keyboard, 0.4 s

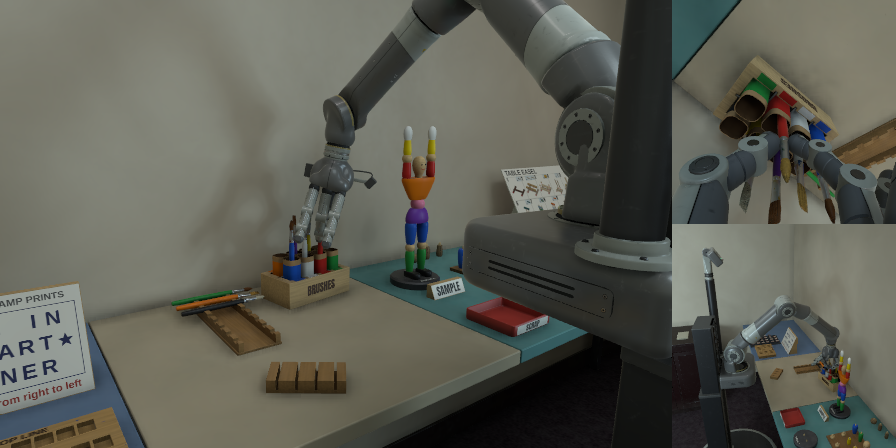R -33 240 1098, -19 98 2, -14 -1 -99, 6, tips 0 -16 176, 30 119 162, 0 14 178, -30 114 166. Base. Camera 403, 0 20 98, 100 0 0

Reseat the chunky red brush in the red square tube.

> r8 s1 x6 index 0 -3 2
